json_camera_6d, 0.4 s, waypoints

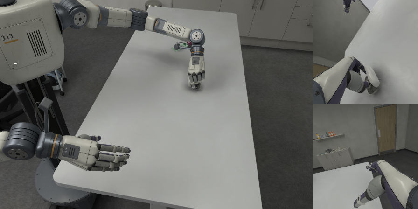R -130 116 686, 56 8 82, 79 25 -56, 96, tips 15 -12 123, 21 106 124, 4 106 125, -13 107 122, -28 104 102. L 187 -94 1169, 19 83 53, 29 -56 77, 11, tips 15 -29 124, 16 -65 125, 7 -44 66, -10 -42 59, -22 -41 52. Base. Camera 745, 1 -74 -68
{"right": {"position": [-0.130, 0.116, 0.686], "rotation": [0.248, -0.965, -0.080, 0.790, 0.250, -0.560], "gripper": 0.096, "thumb": [0.015, -0.012, 0.123], "index": [0.021, 0.106, 0.124], "middle": [0.004, 0.106, 0.125], "ring": [-0.013, 0.107, 0.122], "little": [-0.028, 0.104, 0.102]}, "left": {"position": [0.187, -0.094, 1.169], "rotation": [-0.938, -0.002, 0.346, 0.287, -0.564, 0.774], "gripper": 0.011, "thumb": [0.015, -0.029, 0.124], "index": [0.016, -0.065, 0.125], "middle": [0.007, -0.044, 0.066], "ring": [-0.010, -0.042, 0.059], "little": [-0.022, -0.041, 0.052]}, "base": [0.000, 0.000, 0.000]}

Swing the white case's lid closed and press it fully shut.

{"right": {"position": [-0.130, 0.116, 0.686], "rotation": [0.248, -0.965, -0.080, 0.790, 0.249, -0.560], "gripper": 0.096, "thumb": [0.015, -0.012, 0.123], "index": [0.021, 0.106, 0.124], "middle": [0.004, 0.106, 0.125], "ring": [-0.013, 0.107, 0.122], "little": [-0.028, 0.104, 0.102]}, "left": {"position": [0.187, -0.099, 1.164], "rotation": [-0.938, -0.002, 0.346, 0.287, -0.564, 0.774], "gripper": 0.013, "thumb": [0.015, -0.025, 0.124], "index": [0.016, -0.068, 0.125], "middle": [0.007, -0.044, 0.067], "ring": [-0.010, -0.041, 0.060], "little": [-0.021, -0.040, 0.054]}, "base": [0.000, 0.000, 0.000]}
